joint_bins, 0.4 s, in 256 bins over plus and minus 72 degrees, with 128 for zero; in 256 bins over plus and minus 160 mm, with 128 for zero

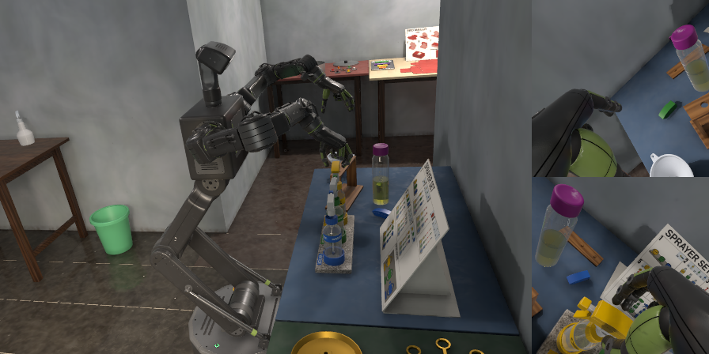R joints 115 41 -103 122 72 -77 84, 455 -116 1044, -1 1 -100, 100 0 -1, 40, tips 15 19 124, 24 74 125, 6 74 125, -10 41 63, -22 40 57. L joints 131 75 -108 120 85 -68 36, 450 291 1112, 9 -1 -100, -97 21 -9, 96, tips 15 12 123, 23 -103 125, 7 -106 125, -10 -40 66, -22 -39 60. Torso joints 407. Base. Camera 533 -1506 1642, -21 89 -41, 98 18 -11

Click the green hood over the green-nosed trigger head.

134 147 133 131 135 129 106 106 128 128 128 128 128 128 128 128 128 128 128 129 129 128 129 128 128 128 128 128 128 128 255 128 128 128 128 128 128 128 128 128 128 128 128 128 128 128 128 128 128 128
